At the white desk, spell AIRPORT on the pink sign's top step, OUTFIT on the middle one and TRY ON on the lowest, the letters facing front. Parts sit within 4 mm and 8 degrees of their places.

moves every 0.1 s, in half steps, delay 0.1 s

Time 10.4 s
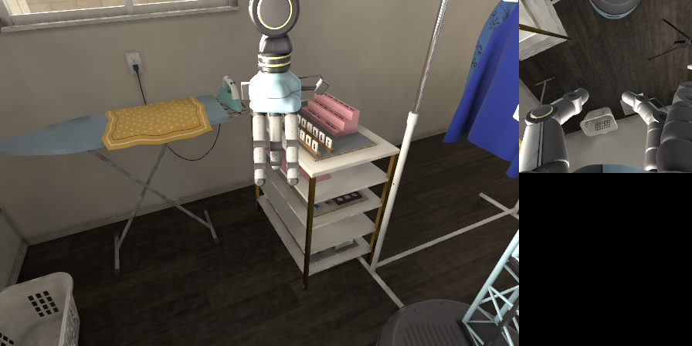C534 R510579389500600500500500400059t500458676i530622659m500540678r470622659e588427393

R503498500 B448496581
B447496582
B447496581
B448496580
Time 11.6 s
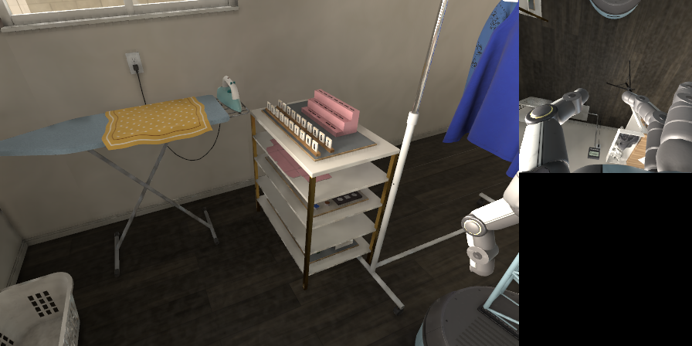C534 R582579305500600500556500417059t500458676i530622659m500540678r470622659e646427352

R497500503 B490499516
R497500503
hold
hold
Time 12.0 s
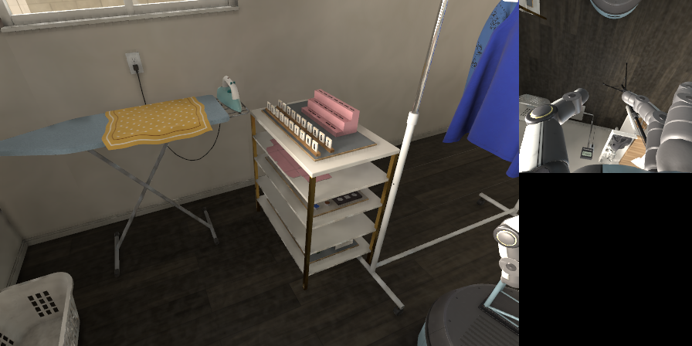C534 R587579303500600500558500419059t500458676i530622659m500540678r470622659e652427350

hold
hold
hold
hold
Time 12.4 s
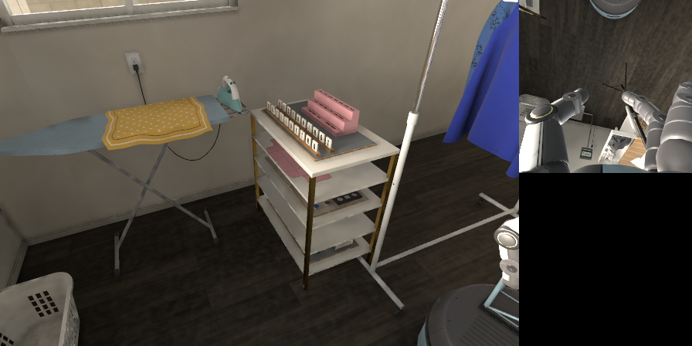C534 R588579302500600500559500419059t500458676i530622659m500540678r470622659e652427350

hold
B500500500
B501500499
B504500497
B508500495
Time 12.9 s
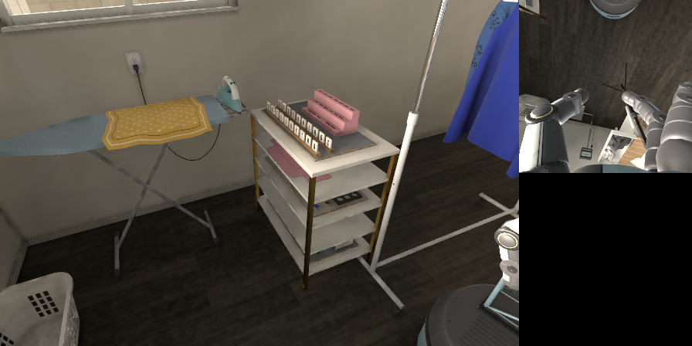C534 R587579302500600500559500419059t500458676i530622659m500540678r470622659e652427350

B512500493
B516500491
B520500488
B524500486
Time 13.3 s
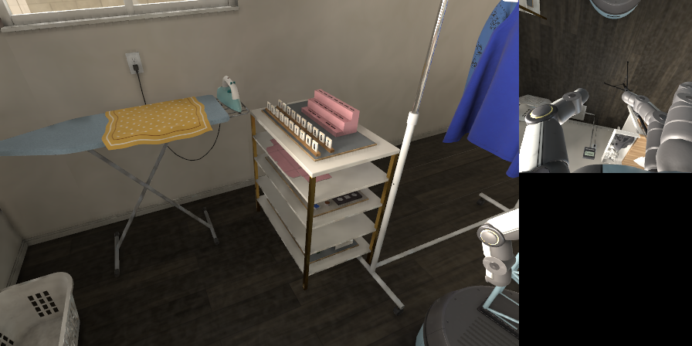C534 R582579303500600500557500418059t500458676i530622659m500540678r470622659e647427350

B528500484
B532500481
B536500478
R499500501 B539499475
